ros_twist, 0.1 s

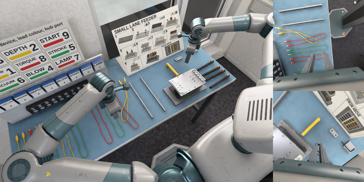R 583 -312 960, 0 -1 -100, 62 -78 1, 8. L 450 277 1039, 0 0 -100, -100 0 0, 32. Base. Camera 96 315 1775, 47 -23 -85, -50 -87 -4

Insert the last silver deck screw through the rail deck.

right_twist: {linear: {x: -0.063, y: 0.082, z: 0.062}, angular: {x: -0.03, y: 0.00, z: 1.27}}
right_gripper: {position: 0.000}
left_twist: {linear: {x: 0.000, y: 0.000, z: 0.000}, angular: {x: 0.00, y: 0.00, z: 0.00}}
left_gripper: {position: 0.032}
cmd_vel: {linear: {x: 0.000, y: 0.000}, angular: {z: 0.00}}
